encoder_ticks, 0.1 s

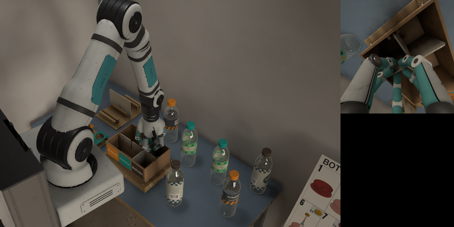R joints -22 42 121 4 16 -83, 451 161 105, 0 2 -100, -20 98 2, 22, tips 0 -19 147, 17 -6 146, 11 16 146, -11 15 146, -16 -6 145. Torso joints 792. Base. Camera -215 -757 1294, 47 57 -67, 78 -62 2
1802,2530,3426,2092,2232,1099,22,0,-19,147,17,-6,146,11,16,146,-11,15,146,-16,-6,145,792,0,0,2048

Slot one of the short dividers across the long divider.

1803,2512,3432,2092,2246,1098,28,0,-21,147,21,-7,147,12,17,146,-13,18,147,-24,-8,147,792,0,0,2048
